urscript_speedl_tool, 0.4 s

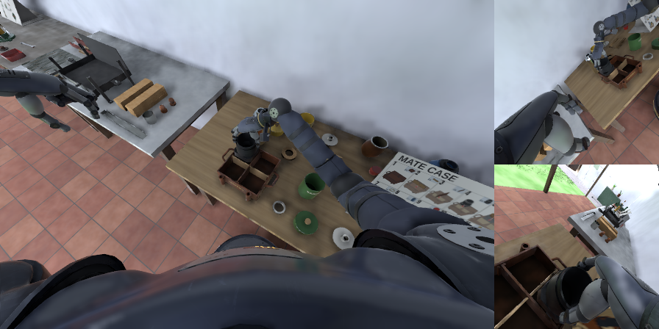R -3 559 433, -1 100 2, -95 -2 33, 83, tips 15 -3 124, 24 95 125, 6 95 126, -10 43 56, -22 42 51. L -423 302 305, 0 100 0, -71 0 -71, 53, tips 15 -13 125, 24 -80 126, 7 -81 126, -10 -40 66, -22 -39 59. Base. Head -5 60. Camera 704, 0 87 50, 100 0 0

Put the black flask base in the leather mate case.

speedl(in_tool([0.002, -0.001, 0.022, 0.00, 0.00, 0.00]), a=5) # right
rq_move(74) # right
set_thumb([0.000, 0.000, 0.000]) # right
set_index([0.000, 0.000, 0.000]) # right
set_middle([0.000, 0.000, 0.000]) # right
set_ring([0.000, 0.000, 0.000]) # right
set_little([0.000, 0.000, 0.000]) # right
speedl(in_tool([0.000, 0.000, 0.000, 0.00, 0.00, 0.00]), a=5) # left
rq_move(115) # left
set_thumb([0.000, 0.000, 0.000]) # left
set_index([0.000, 0.000, 0.000]) # left
set_middle([0.000, 0.000, 0.000]) # left
set_ring([0.000, 0.000, 0.000]) # left
set_little([0.000, 0.000, 0.000]) # left
set_base([0.000, 0.000, 0.000])
set_head([0.00, 0.00])
